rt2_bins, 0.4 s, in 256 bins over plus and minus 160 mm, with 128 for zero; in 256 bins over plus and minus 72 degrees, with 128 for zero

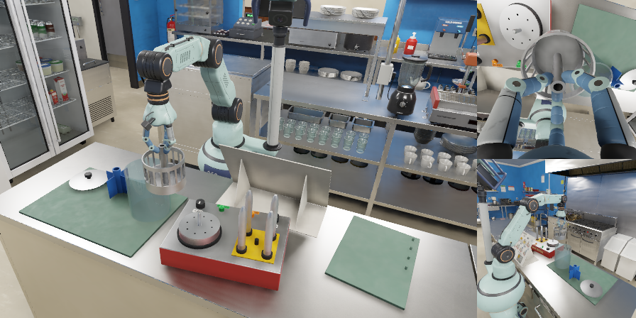R 561 55 358, 0 0 -100, -30 -95 0, 14, tips 0 -13 146, 15 8 146, -12 8 145. Base. Camera 1296 618 852, -79 -34 -50, -41 91 3

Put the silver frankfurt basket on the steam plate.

0 128 128 128 128 128 128 255 129 128 128 127 128 128 128 127 128 131 178 128
